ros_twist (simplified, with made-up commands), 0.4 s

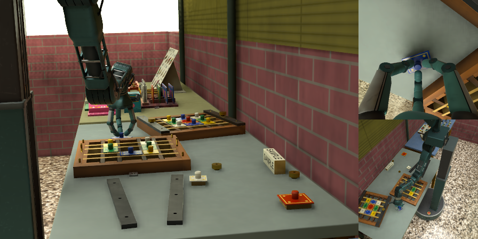R 201 488 37, 0 0 -100, 12 -99 0, 21, tips 0 -19 152, 16 9 152, -16 9 152. Base. Camera 104 -1409 438, 16 97 -19, 98 -17 -3

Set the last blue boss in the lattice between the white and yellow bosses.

twist: {linear: {x: 0.000, y: 0.000, z: -0.009}, angular: {x: 0.00, y: 0.00, z: 0.00}}
gripper: {position: 0.012}
thumb: {thumb_x: 0.000, thumb_y: 0.009, thumb_z: -0.001}
index: {index_x: -0.008, index_y: -0.006, index_z: 0.001}
middle: {middle_x: 0.009, middle_y: -0.005, middle_z: 0.001}
cmd_vel: {linear: {x: 0.000, y: 0.000}, angular: {z: 0.000}}
